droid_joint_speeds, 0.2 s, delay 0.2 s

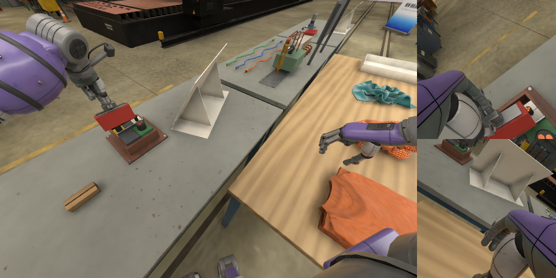R joints 111 131 -97 122 111 -53 -43, 241 -460 142, 0 0 -100, 91 42 0, 47, tips 15 16 124, 24 78 126, 6 78 125, -10 40 66. L joints 103 27 -66 69 49 -92 62, 653 179 191, -14 -7 -99, -88 -45 15, 7, tips 15 -35 124, 23 -57 125, 6 -58 125, -10 -42 56. Torso joints 459. Base. Head -19 50. Camera 147 -25 491, 61 -21 -77, -33 -95 0

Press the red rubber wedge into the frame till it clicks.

[0.00, 0.00, 0.00, 0.01, 0.00, 0.00, 0.00, 0.51, 0.000, 0.000, 0.000, 0.000, 0.000, 0.000, 0.000, 0.000, 0.000, 0.000, 0.000, 0.000, 0.18, -0.44, 0.03, -1.05, -0.01, 0.32, -0.43, 1.00, 0.000, 0.000, 0.000, 0.000, 0.000, 0.000, 0.000, 0.000, 0.000, 0.000, 0.000, 0.000, 0.000, 0.000, 0.000, 0.00, 0.00, 0.00]
